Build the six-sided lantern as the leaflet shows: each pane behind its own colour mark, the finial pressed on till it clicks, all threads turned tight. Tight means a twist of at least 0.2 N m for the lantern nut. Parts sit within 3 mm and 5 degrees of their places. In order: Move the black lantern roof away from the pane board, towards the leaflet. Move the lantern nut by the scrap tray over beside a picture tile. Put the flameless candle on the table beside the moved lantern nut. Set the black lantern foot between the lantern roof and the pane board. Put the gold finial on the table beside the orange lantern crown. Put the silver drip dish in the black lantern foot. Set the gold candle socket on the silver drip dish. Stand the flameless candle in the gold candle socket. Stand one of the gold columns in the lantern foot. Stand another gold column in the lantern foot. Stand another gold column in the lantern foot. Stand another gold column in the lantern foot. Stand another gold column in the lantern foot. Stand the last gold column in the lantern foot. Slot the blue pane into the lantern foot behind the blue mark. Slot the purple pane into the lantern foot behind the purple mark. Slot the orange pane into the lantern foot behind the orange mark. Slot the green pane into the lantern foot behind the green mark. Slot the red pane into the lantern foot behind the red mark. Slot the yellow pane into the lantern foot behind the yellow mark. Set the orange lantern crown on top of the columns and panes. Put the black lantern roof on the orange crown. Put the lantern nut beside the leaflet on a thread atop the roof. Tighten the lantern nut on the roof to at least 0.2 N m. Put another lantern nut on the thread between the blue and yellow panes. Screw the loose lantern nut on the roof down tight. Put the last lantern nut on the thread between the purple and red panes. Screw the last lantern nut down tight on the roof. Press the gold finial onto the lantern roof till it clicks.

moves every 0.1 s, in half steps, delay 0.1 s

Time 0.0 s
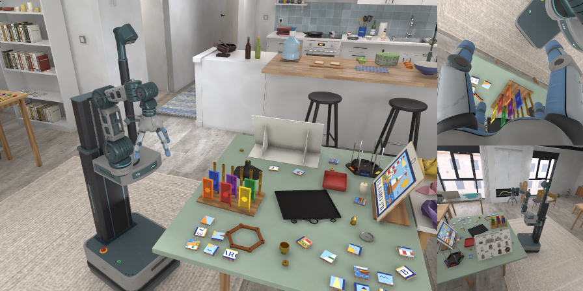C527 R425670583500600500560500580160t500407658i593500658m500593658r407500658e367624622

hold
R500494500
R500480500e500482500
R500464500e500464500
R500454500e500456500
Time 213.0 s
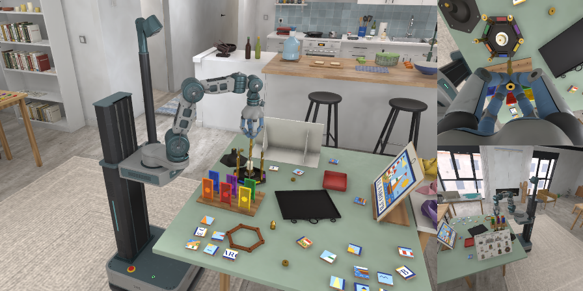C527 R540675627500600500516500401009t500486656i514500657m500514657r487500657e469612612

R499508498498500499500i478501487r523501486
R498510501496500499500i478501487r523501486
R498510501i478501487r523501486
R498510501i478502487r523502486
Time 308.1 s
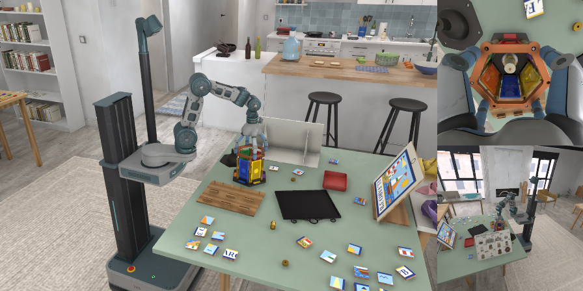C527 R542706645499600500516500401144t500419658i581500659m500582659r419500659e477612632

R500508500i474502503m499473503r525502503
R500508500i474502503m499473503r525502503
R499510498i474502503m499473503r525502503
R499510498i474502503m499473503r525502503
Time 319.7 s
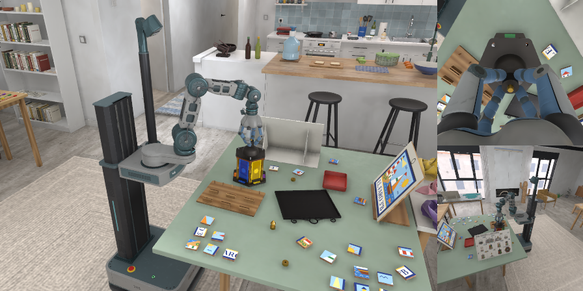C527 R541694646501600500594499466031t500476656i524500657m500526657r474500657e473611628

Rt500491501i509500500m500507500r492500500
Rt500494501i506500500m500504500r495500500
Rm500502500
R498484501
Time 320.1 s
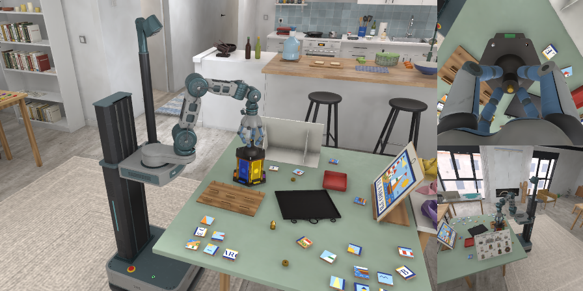C527 R541694646501600500594499465045t500468657i532500657m500532657r468500657e473611628

R498462501m500499500r501500500
R494446508500498500500t500502499i497500499m500497499r503500499
R487442520499496502500t500508497i488500496m500487495r513500495
R474460545499492502500t500503500i496500499m500496499r505500499
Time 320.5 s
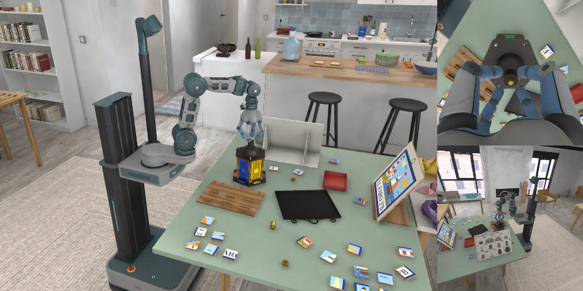C527 R540684648501600500594499467039t500471656i529500656m500528656r472500656e470610628

R459488571501486502500t500507498i488500496m500488496r512500496
R449510586500482500500t500499501i500500501m500500501r500500501
R449518588500480500500t500505498i491500497m500492497r508500497
R456528588500480500500t500496502i508500503m500508503r492500503
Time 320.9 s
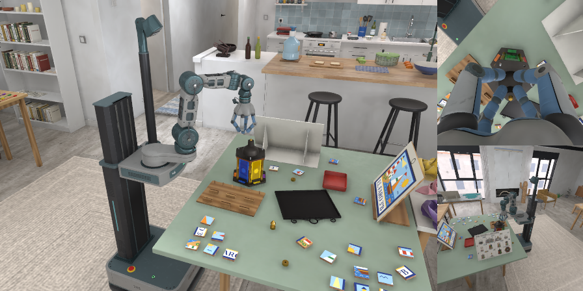C527 R530684665501600500598499479028t500474655i522500654m500521654r479500654e465610633

R461542587500480500500i508500503m500508503
R472556581498482501500
R481568575498484499500
R488576570499484498500r498500501
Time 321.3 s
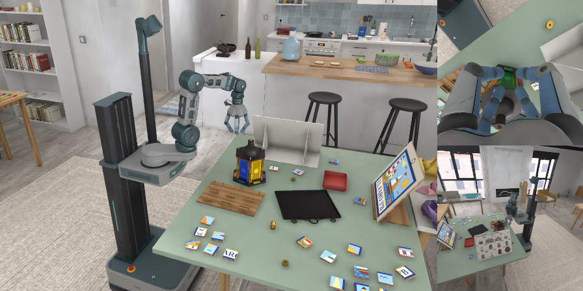C527 R524696682501600498600499492038t500471657i529500657m500529657r472500657e468610642

R491578567499484498500
R495580566499484498500
R495580566499484496500
R495580566501482496500
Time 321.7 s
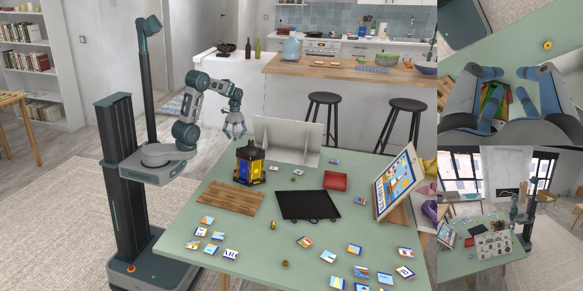C527 R522713697502600497600498504039t500471657i529500657m500529657r471500657e474614655

R495580566501482498500
R501574565499484498500
R511564559499488498500
R522552552501492498500
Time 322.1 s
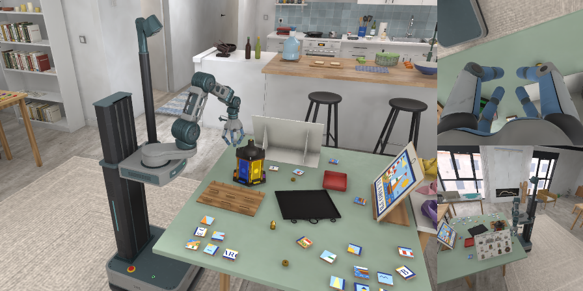C527 R522729710504600496599497515039t500471657i529500657m500529657r471500657e481621669

R532538543501496498500
R540528536
R544524537
R543520531
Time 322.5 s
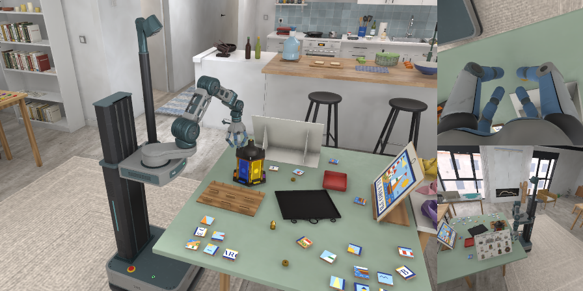C527 R530736719504600496598496517039t500471657i529500657m500529657r471500657e487629679

R537516526
R524512518
hold
R502500501
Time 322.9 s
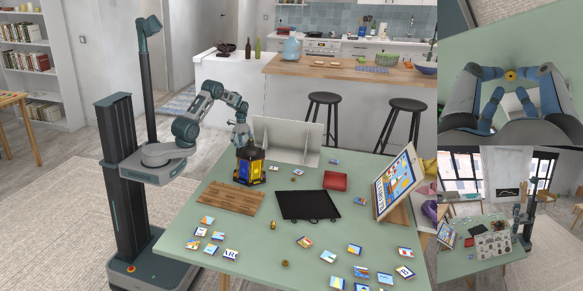C527 R535739723504600496598496517039t500471657i529500657m500529657r471500657e490634682

hold
hold
R500508500
R498522501
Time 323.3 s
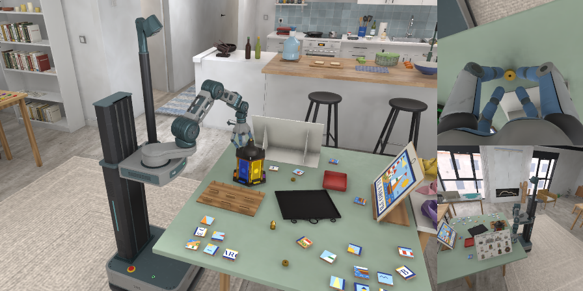C527 R536739723505600496598496517039t500471657i529500657m500529657r471500657e491634682

R498532501
R499530498
R499520498
Rt500501500i499500500r501500500
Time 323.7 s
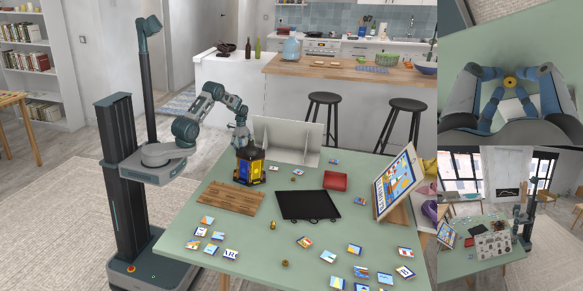C527 R535745723505600496598496517039t500471657i529500657m500529657r471500657e492637684

R500502500t500511500i489500500m500489500r512500500
R500504500
Rt500511500i489500500m500488500r511500500
Rt500502499i496500498m500496498r504500498
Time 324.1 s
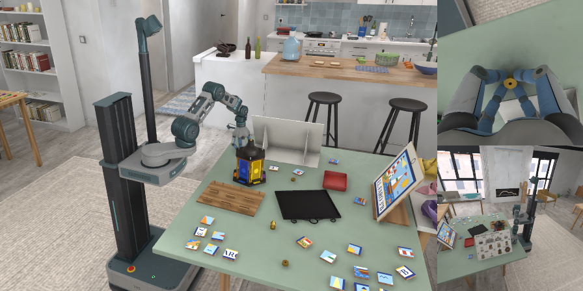C527 R535745723505600497598496517022t500480658i521500658m500521658r479500658e492637684

R502504499t500505496i492500495m500491494r510500494
Rt500508494i487500492m500486491r515500491
hold
Rt500507497i488500494m500487494r513500493
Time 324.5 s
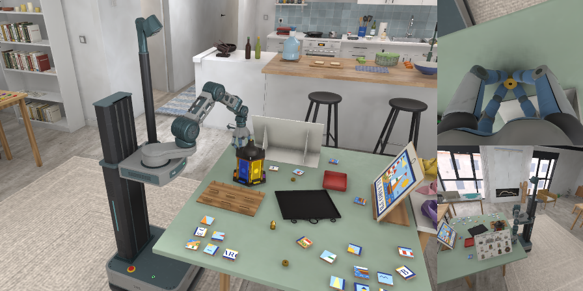C527 R535745723505600497598496517021t500481656i520500656m500520656r481500657e492637684

hold
R499488498
R497470497
R486456489
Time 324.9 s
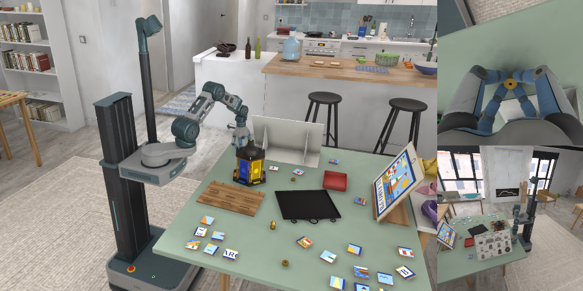C527 R535743723505600497598496517021t500481656i520500656m500520656r480500657e491635683

R472452475
R457450461
R448446447
R448440436501498502500
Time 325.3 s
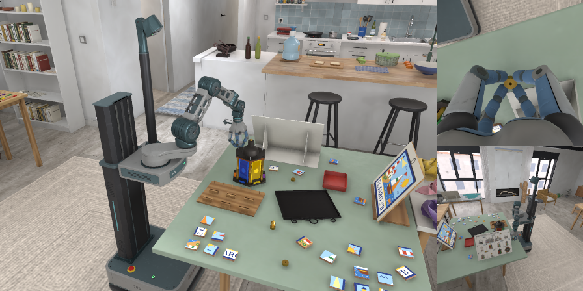C527 R527732715505600497598495517021t500481656i520500656m500520656r480500657e484624674

R458436431501494504500
R470432428501492504500
R478430427499490504500
R482428426499490504500
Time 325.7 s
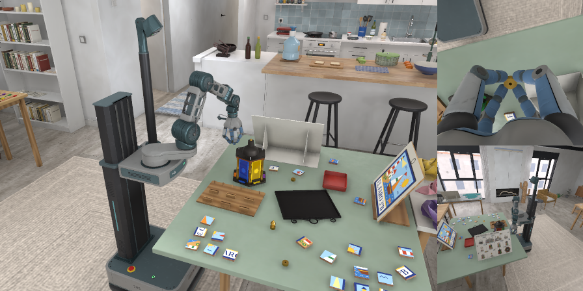C527 R520718700504600498597496522021t500481656i520500656m500520656r480500657e475614657

R484428427499490504500
R486430425501490504500
R486430425502488506500
R494438425500488506500
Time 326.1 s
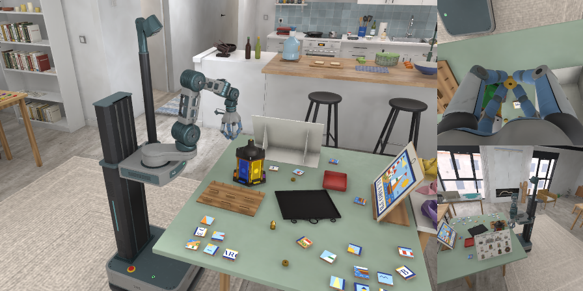C527 R516703684502600500595498530021t500481656i520500656m500520656r480500657e465610640

R504452424499490504500
R514470429
R522486433499498502500
R529498437498498501500
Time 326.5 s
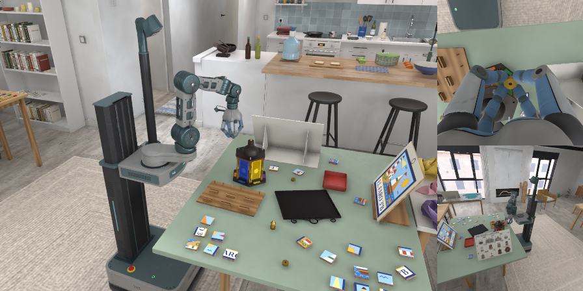C527 R519695669500600500594500535021t500481656i520500656m500520656r480500657e461609631

R534506440
R532508447500498500500
R527508457
R519504471
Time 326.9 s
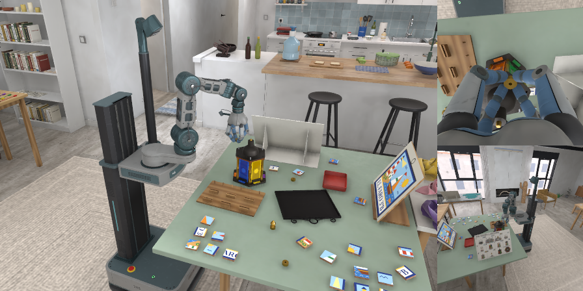C527 R525697659500600500593500536021t500481656i520500656m500520656r480500657e463609628

hold
R501500498
hold
hold
R498502501
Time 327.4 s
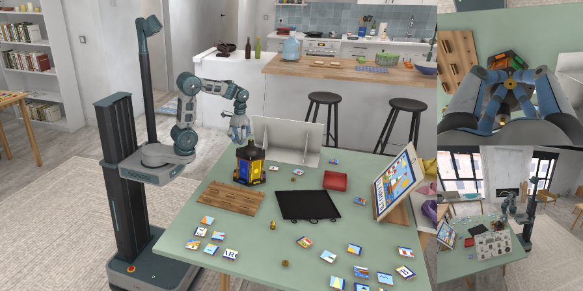C527 R526697656500600500593500536021t500481656i520500656m500520656r480500657e464609627

R498506499
R498508499
R500510500
R500512500
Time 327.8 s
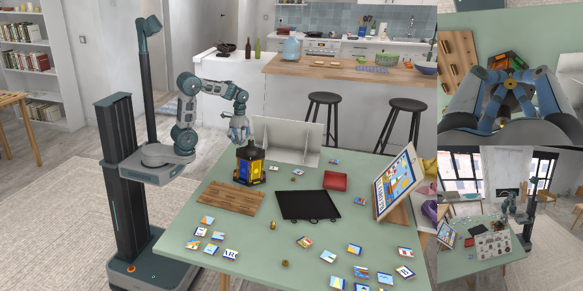C527 R526699656500600500593500536021t500481656i520500656m500520656r480500657e464609627

R500512500
R500510500
R500510500
R500512500
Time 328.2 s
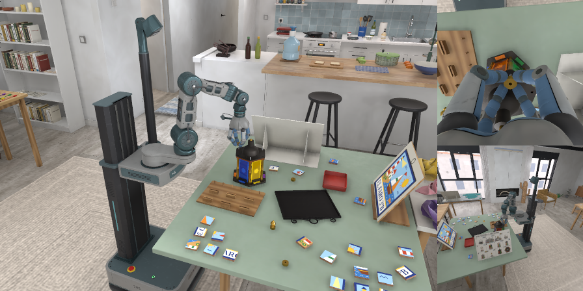C527 R526701656500600500593500536021t500481656i520500656m500520656r480500657e465610628

R498512499
R500510500
R500510500
R500498500
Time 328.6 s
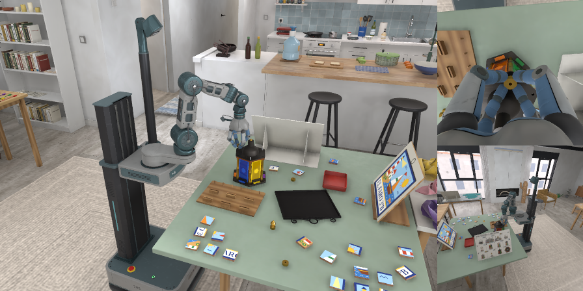C527 R526704656500600500593500536021t500481656i520500656m500520656r480500656e466610628

hold
hold
R500500500
hold
hold
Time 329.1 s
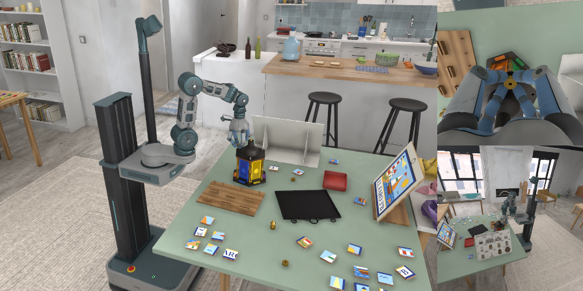C527 R526703656500600500593500536021t500481656i520500656m500520656r480500656e466610628

R500496500
R500492500
hold
hold
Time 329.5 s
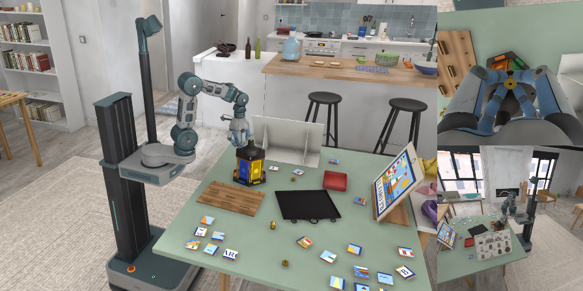C527 R526702656500600500593500536021t500481656i520500656m500520656r480500656e465610628

hold
R500500500499500496500
R498500501497500490500
R498500501495498491500
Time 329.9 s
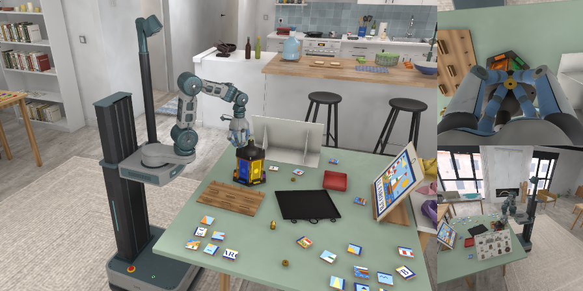C527 R526702656503600499593497536021t500481656i520500656m500520656r480500656e464609627

R498502501
R502504499
R500508500
R500510500
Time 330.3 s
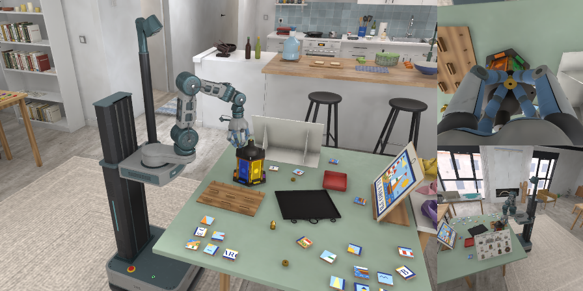C527 R526703656505600498593496537021t500481656i520500656m500520656r480500656e463609628

R500512500
R500512500
hold
R500500500
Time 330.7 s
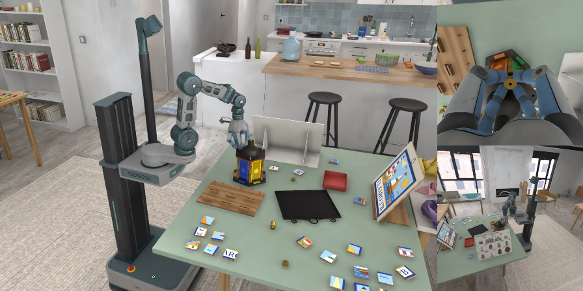C527 R526705656505600498593496537021t500481656i520500656m500520656r480500656e464609628

R500500500
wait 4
R500500500500504500500
R500500500502524499500
R500500500504544499500
R500500500504554499500
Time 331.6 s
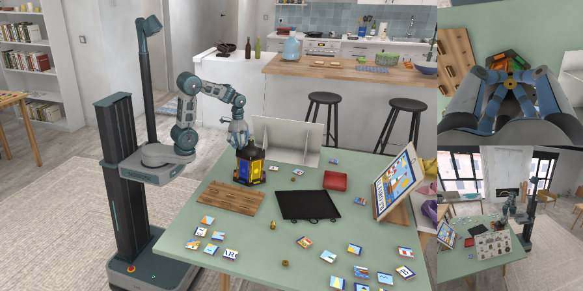C527 R526705656505600498597496526021t500481656i520500656m500520656r480500656e464609629

R500500500502552499500t500505498i491499496m500490495r509499496
R500500500500534500500t500502500i497500499m500497499r503500499
Rt500499500i501500500m500501500r499500500
Rt500497500i503500500m500503500r497500500
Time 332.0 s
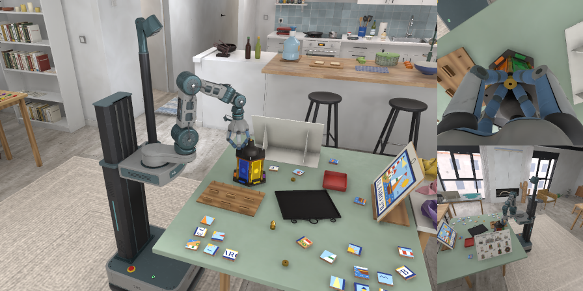C527 R526705656505600498600495495022t500480657i521500656m500521657r480500657e464609630

hold
hold
Rt500498500i501500500m500501500r498500500
Rt500497500i502500500m500502500r497500500
R498496501t500493501i507500501m500507501r493500501
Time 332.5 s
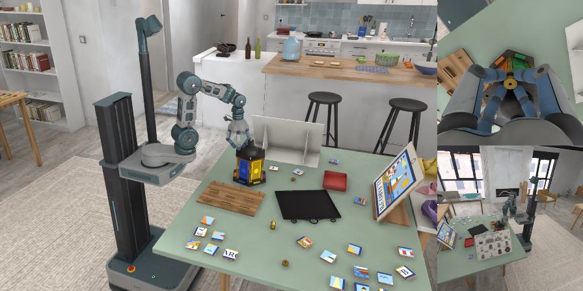C527 R526705656505600498600495496028t500476656i523500656m500524657r476500657e464609630

R496482499t500481501i519500501m500519501r481500501
R491468497t500477501i524500501m500523501r477500501
R473472487501492502500m500518500
R454484480501484504500
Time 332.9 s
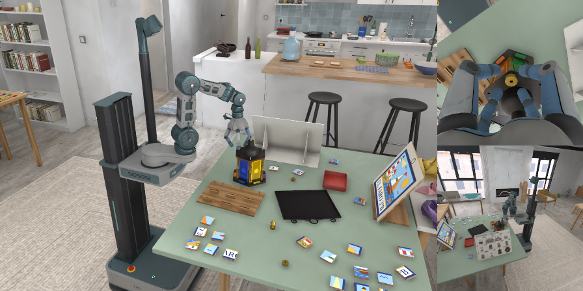C527 R524701656505600498600495497068t500455658i543500658m500543658r457500658e460609627

R443494475502480506500
R443500475502480506500m500502500
R448510480502482506500
R455520482501486504500
